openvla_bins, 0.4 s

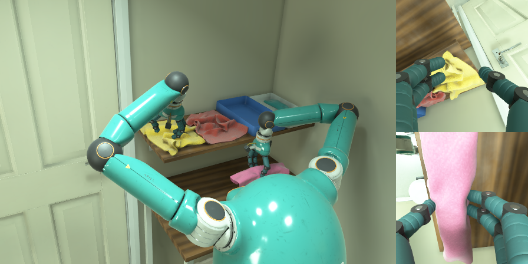R 247 155 1553, -10 85 51, -48 -49 73, 38, tips 0 -43 145, 12 14 146, -12 11 148. L -110 -4 1275, -20 60 77, -97 -23 -7, 45, tips 0 32 145, 12 -30 147, -12 -31 147. Base. Camera 1069, 4 -89 -46

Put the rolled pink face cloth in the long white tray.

153 88 121 134 119 127 48 128 128 128 128 128 128 128 128 128 128 128 128 128 128 128 91 128 128 128 128 128 128 128 128 128 128 128 128
